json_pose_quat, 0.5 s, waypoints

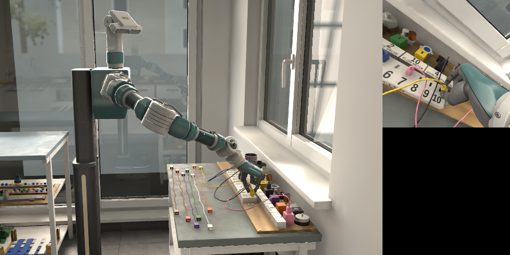R 609 -318 865, 6 7 -100, 100 -3 5, 4, tips 15 33 124, 16 60 125, 6 45 62, -10 43 56, -22 42 51. Base. Camera 187 -1806 1434, 11 97 -20, 99 -11 1
{"arm": {"position": [0.609, -0.318, 0.865], "rotation": [0.005, -0.718, -0.695, -0.044], "gripper": 0.004, "thumb": [0.015, 0.033, 0.124], "index": [0.016, 0.060, 0.125], "middle": [0.006, 0.045, 0.062], "ring": [-0.010, 0.043, 0.056], "little": [-0.022, 0.042, 0.051]}, "base": [0.000, 0.000, 0.000]}

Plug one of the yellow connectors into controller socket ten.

{"arm": {"position": [0.609, -0.317, 0.867], "rotation": [0.016, -0.717, -0.694, -0.055], "gripper": 0.000, "thumb": [0.015, 0.043, 0.121], "index": [0.017, 0.051, 0.122], "middle": [0.006, 0.045, 0.063], "little": [-0.021, 0.041, 0.051]}}
